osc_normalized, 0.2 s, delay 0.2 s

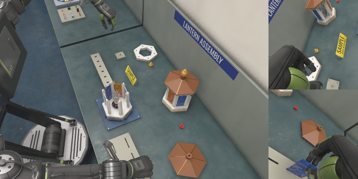R 598 -424 879, 6 2 -100, 95 31 7, 7, tips 15 36 125, 24 58 125, 7 58 125, -10 40 66, -21 39 59. L 500 338 1012, 0 0 -100, -87 50 0, 12, tips 15 -27 125, 15 -66 125, 6 -43 74, -10 -40 66, -22 -39 59. Base. Camera 547 -664 1731, 6 60 -80, 100 -10 0

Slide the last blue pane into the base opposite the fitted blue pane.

[0.000, 0.000, 0.011, 0.000, 0.000, 0.000, 1.00, 0.000, -0.002, -0.005, -0.005, 0.007, -0.005, 0.000, 0.005, -0.005, 0.000, 0.000, 0.000, 0.000, 0.000, 0.000, 0.000, 0.000, 0.000, 0.000, 0.000, 0.000, 0.75, 0.000, 0.000, 0.000, 0.000, 0.000, 0.000, 0.000, 0.000, 0.000, 0.000, 0.000, 0.000, 0.000, 0.000, 0.000, 0.000, 0.000, 0.000]
